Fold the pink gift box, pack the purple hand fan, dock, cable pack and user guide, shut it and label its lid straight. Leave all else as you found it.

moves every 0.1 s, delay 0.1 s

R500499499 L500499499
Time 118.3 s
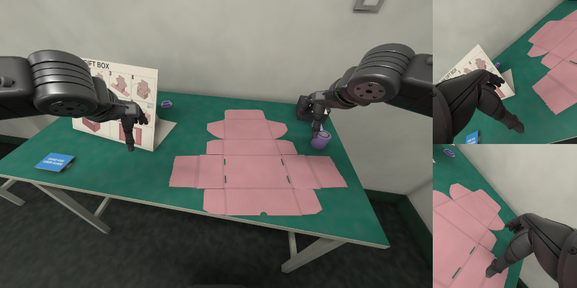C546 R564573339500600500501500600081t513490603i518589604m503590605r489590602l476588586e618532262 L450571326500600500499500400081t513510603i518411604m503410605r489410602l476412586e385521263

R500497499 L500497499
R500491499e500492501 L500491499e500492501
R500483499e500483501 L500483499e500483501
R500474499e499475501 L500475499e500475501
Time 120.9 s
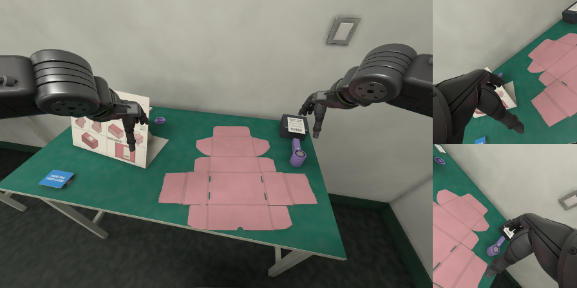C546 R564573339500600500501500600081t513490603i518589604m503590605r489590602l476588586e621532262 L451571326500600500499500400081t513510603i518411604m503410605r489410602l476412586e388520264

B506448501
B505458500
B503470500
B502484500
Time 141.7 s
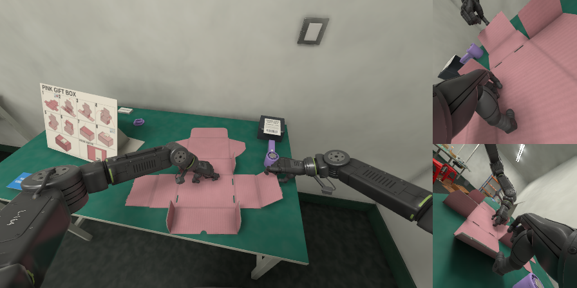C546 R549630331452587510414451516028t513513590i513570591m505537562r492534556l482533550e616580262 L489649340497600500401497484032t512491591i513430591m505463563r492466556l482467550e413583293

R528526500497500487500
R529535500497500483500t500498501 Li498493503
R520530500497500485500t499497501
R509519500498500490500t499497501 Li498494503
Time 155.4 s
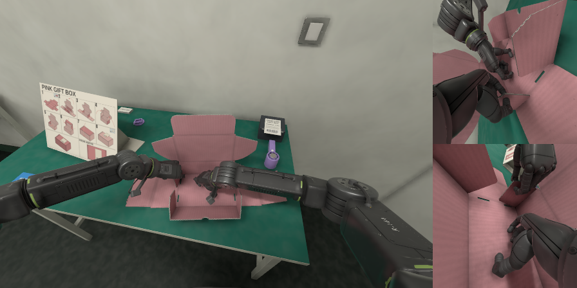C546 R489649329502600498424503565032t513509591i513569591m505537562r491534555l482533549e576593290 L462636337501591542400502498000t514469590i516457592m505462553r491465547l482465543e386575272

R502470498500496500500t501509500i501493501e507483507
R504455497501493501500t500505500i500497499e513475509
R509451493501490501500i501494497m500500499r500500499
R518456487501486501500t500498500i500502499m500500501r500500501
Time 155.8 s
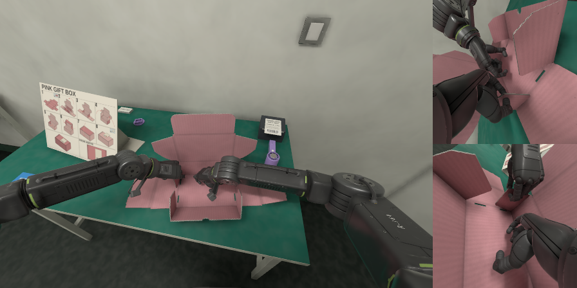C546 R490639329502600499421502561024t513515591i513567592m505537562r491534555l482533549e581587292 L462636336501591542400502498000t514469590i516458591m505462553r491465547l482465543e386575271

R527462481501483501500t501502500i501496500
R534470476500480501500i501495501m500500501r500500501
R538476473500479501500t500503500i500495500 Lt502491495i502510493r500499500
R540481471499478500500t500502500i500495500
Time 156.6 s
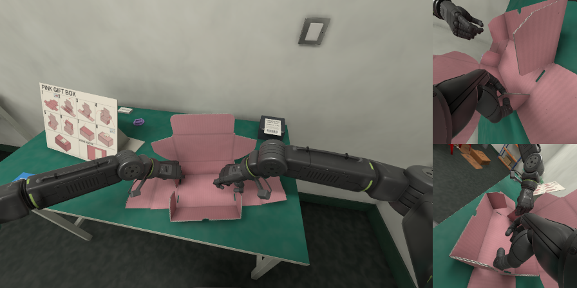C546 R513622313500600501402500519017t514518591i514559592m505537563r491534556l482533549e606573280 L462636336501591542400502498000t514469590i516458591m505462553r491464547l482464543e386575272

R513533490499493499500t500501500i500500499
R504530497i500501500
hold
R500504499
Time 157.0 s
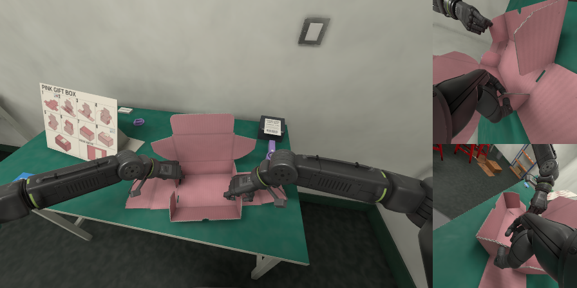C546 R518631309500600500400500510015t514520591i514559591m505537562r491534555l482533549e607577277 L462636336501591542400502498000t514469590i516458591m505462553r491464547l482464543e386575272

Re501497501
Rm500500501
hold
hold
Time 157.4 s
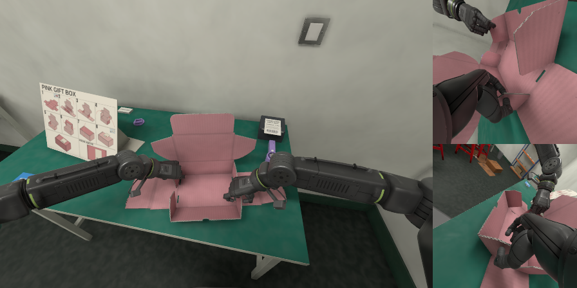C546 R518632309500600500400500510016t514520591i514559592m505537562r491534555l482533549e607576278 L462636336501591542400502498000t514469590i516458591m505462553r491464547l482464543e386575272

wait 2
Rt501505500i501495500
hold
Ri501495500
Ri500495500
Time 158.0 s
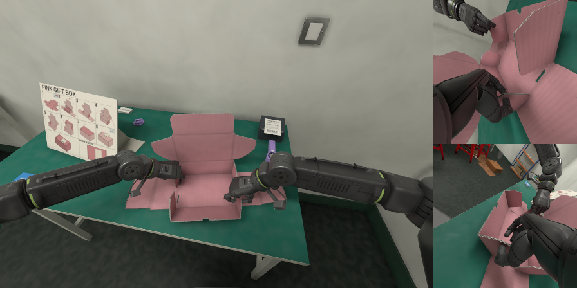C546 R518632309501600500400501510009t514524591i515555592m505537563r491534555l482533549e607576278 L462636336501591542400502498000t514469590i516458591m505462553r491464547l482464543e386575272

Rt500501500i500495500
Rt500502500i500495500
Rt500503500i501495500
Rt500504500i501495500
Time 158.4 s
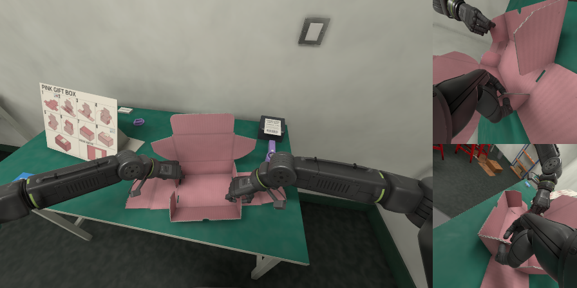C546 R518632309501600500400501510005t515526591i515549592m505537563r491534555l482533549e607576278 L462636336501591542400502498000t514469590i516458591m505462553r491464547l482464543e386575272

Ri501495500
Rt500498499i500495499
Rt500501499i500499499m500500499 Lt503491496
Rt500504497i500497497m500500498r500500499l501500499
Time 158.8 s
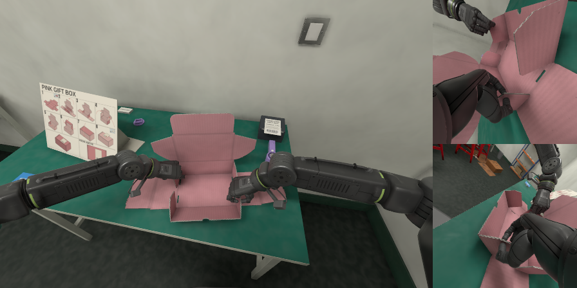C546 R518632309501600500400501510002t515526591i516544591m505537563r491534555l482533549e607576278 L462636336501591542400502498000t514469590i516458591m505462553r491464547l482464543e386575272

Rt501510496i501494496m500500497r500500497l501500498
Rt501511495i502492495
Ri501494497m500500497l500500498
Rt501510495i501494497r500500498l500500498
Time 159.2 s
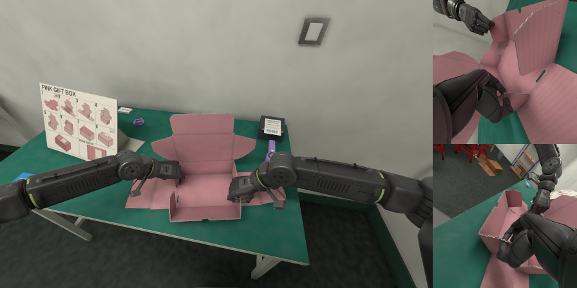C546 R518632309501600500400501510000t515529590i517541589m505537561r491533553l482533547e607576278 L462636336501591542400502498000t515469590i516458591m505462553r491464547l482464543e386575272

R499499503502500500500m500500497r500500498
R499499509505500500500r500500498l501501498
R499500515508500500500r500500498
R500503520510500500500m500500498r500500498l500501498
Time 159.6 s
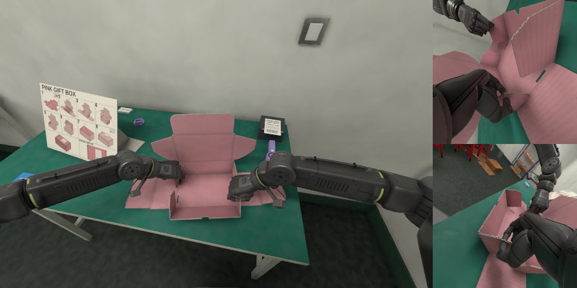C546 R517631312501600505400500509000t514529590i517541589m505538558r492533550l482534545e606576278 L462636336501591542400502498000t515469590i516458591m505462553r491464547l482464543e386575272

R500506523511500500500
R501509525512500500500m500500498r500501498l500500498
R501511523512501500500
R501512520511501500500t502509497i501492496m500500498l500501499
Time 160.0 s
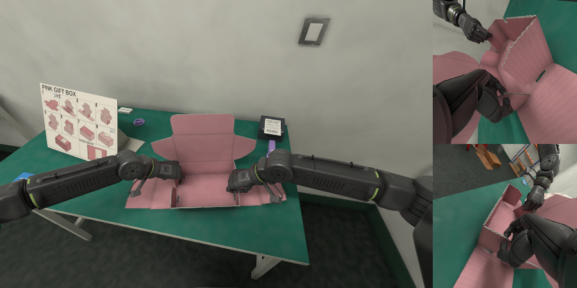C546 R518633321500598518400499510000t514530589i517542590m505538556r492534548l482534543e605577279 L462636336501591542400502498000t515469590i516458591m505462553r491464547l482464543e386575272

R501511514509500500500 L499501499504500501500
R501509510507500500500i501492495m500500498r500501499 L499501499512499503500
R501507506505500500500 L499501498518498504500
L500501498522497504500
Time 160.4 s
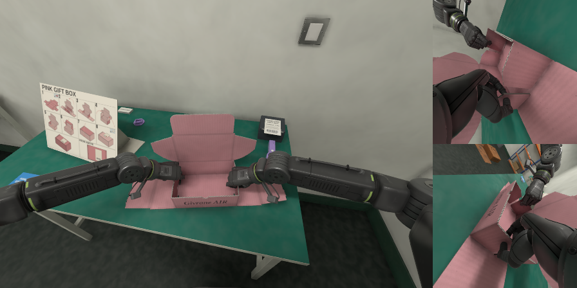C546 R518636326500596527400497510000t514530589i517542590m505538554r492535547l482535543e604579279 L462636337498585552400500497000t515470590i516458591m505462553r491464547l482464543e385576270

L500501498523497503500
L500501498523497503500
L500501498523497503500
L500501498522497503500
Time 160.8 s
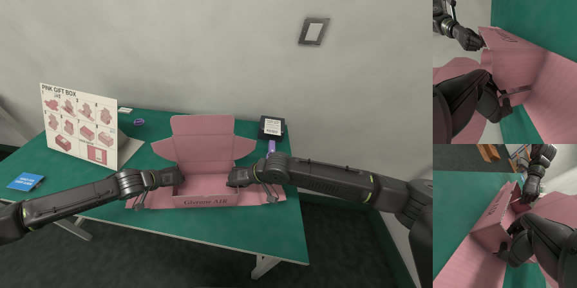C546 R518636326500596528400497510000t514530589i517542590m505538554r492535547l482535543e604579279 L462636337493568573400497493000t514470590i516458591m505462553r491464547l482464543e384584263

L500501498521497502500
L500500498519497502500
L500500498517497502500
L499500498514497501500i502510492
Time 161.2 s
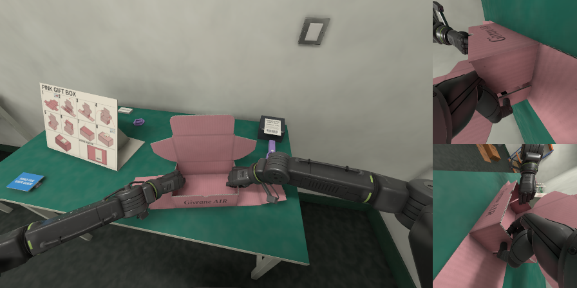C546 R518636326500596528400497510000t514530589i517542590m505538554r492535547l482535543e604579279 L462636337489550586401497490000t514470591i516458591m505462553r491464547l482464543e386593255

L499501498510498501500
hold
L499502498504499501500
hold
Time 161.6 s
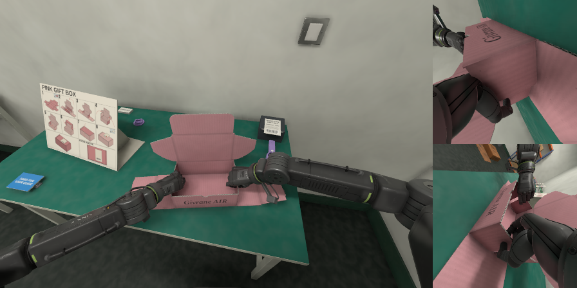C546 R518636326500596528400497510000t514530589i517542590m505538554r492535547l482535543e604579279 L462635337488545588401497488000t514470591i516458591m505462553r491464547l482464543e387596252

hold
Rt502508497i502492494m500500499r500501500
R499501501500498500500t501504499i501496497
R498500505500496500500t500501500i501500500m500500501r500499500
R496498507500495500500t500499500i500501500m500500501r500499500
